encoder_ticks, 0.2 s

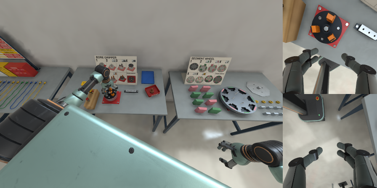R joints -22 61 130 54 -90 34, 317 -361 221, 0 1 -100, 100 0 0, 37, tips 0 -28 145, 12 26 147, -12 26 147. L joints 2 43 95 42 -97 141, 418 461 169, -3 1 -100, 74 -67 -4, 60, tips 0 39 145, 12 -37 147, -12 -38 147. Torso joints 930. Base. Camera 116 30 830, 50 24 -83, 43 -90 0
1797,2742,3524,2666,1029,2436,37,0,-28,145,12,26,147,-12,26,147,2068,2535,3128,2530,941,3655,60,0,39,145,12,-37,147,-12,-38,147,930,0,0,2048

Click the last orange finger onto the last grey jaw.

1797,2741,3523,2665,1029,2435,36,0,-27,145,12,25,147,-12,26,147,2021,2563,3199,2563,941,3446,60,0,39,145,12,-38,147,-12,-39,147,930,0,0,2048
